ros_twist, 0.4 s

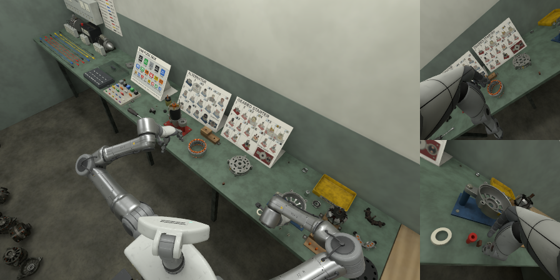R 580 -152 51, 0 0 -100, 93 -37 0, 11, tips 15 32 134, 16 70 136, 7 47 80, -11 43 71. L 431 457 305, 0 0 -100, -100 0 0, 104, tips 9 10 133, 25 -112 135, 6 -113 135, -11 -113 131. Base. Camera -22 -208 1254, 49 44 -76, 68 -73 2

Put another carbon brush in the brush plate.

right_twist: {linear: {x: 0.006, y: 0.014, z: -0.038}, angular: {x: 0.01, y: 0.02, z: -0.02}}
right_gripper: {position: 0.011}
right_thumb: {thumb_x: 0.000, thumb_y: 0.000, thumb_z: 0.000}
right_index: {index_x: 0.000, index_y: 0.000, index_z: 0.000}
right_middle: {middle_x: 0.000, middle_y: 0.000, middle_z: 0.000}
right_ring: {ring_x: 0.000, ring_y: 0.000, ring_z: 0.000}
left_twist: {linear: {x: 0.000, y: 0.000, z: 0.000}, angular: {x: 0.00, y: 0.00, z: 0.00}}
left_gripper: {position: 0.104}
left_thumb: {thumb_x: 0.000, thumb_y: 0.000, thumb_z: 0.000}
left_index: {index_x: 0.000, index_y: 0.000, index_z: 0.000}
left_middle: {middle_x: 0.000, middle_y: 0.000, middle_z: 0.000}
left_ring: {ring_x: 0.000, ring_y: 0.000, ring_z: 0.000}
cmd_vel: {linear: {x: 0.000, y: 0.000}, angular: {z: 0.000}}
